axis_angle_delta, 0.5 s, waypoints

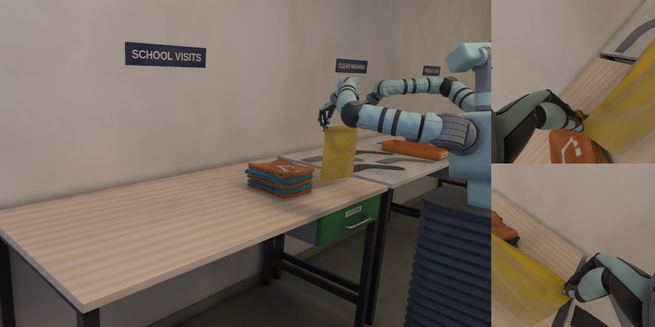R 637 -142 1085, -1 25 -97, 100 0 -1, 0, tips 12 33 105, 15 42 105, 2 38 106. L 637 103 1086, 0 0 -100, -100 0 0, 0, tips 12 -34 106, 17 -44 106, 4 -42 106. Base. Camera -386 1633 1336, 68 -69 -24, -70 -71 5

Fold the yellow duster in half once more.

right position: -0.9 0.1 0.6; rotation: -0.32 -0.94 0.12 0.5; thumb: 0.3 1.7 -0.7; index: 0.2 -1.1 -0.5; middle: 0.2 -0.6 -0.4
left position: -0.9 0.2 0.6; rotation: -0.10 -0.99 0.02 0.5; thumb: 0.3 -2.4 -0.8; index: -0.1 1.3 -0.5; middle: 0.0 0.6 -0.3
base: 2.5 -0.5 -0.1
